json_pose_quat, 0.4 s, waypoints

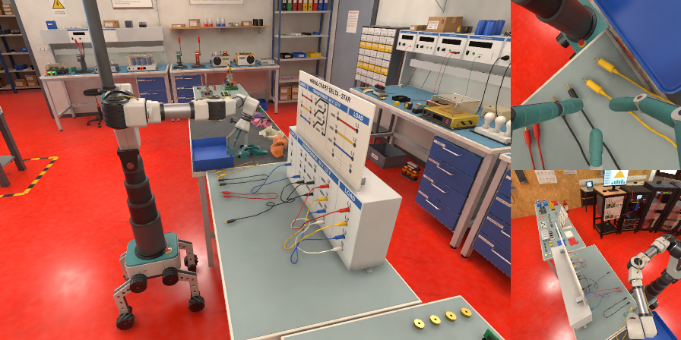R 520 48 925, -47 -17 -86, 82 29 -50, 34, tips 0 -23 199, 20 12 199, -21 12 200. Base. Camera 248 -1415 1619, 24 85 -48, 96 -28 -1
{"arm": {"position": [0.520, 0.048, 0.925], "rotation": [0.148, -0.558, -0.788, 0.214], "gripper": 0.034, "thumb": [0.000, -0.023, 0.199], "index": [0.020, 0.012, 0.199], "middle": [-0.021, 0.012, 0.200]}, "base": [0.000, 0.000, 0.000]}

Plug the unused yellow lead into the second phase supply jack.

{"arm": {"position": [0.484, 0.033, 0.878], "rotation": [0.176, -0.549, -0.778, 0.250], "gripper": 0.012, "thumb": [0.000, -0.012, 0.197], "index": [0.007, 0.004, 0.195], "middle": [-0.006, 0.004, 0.196]}}
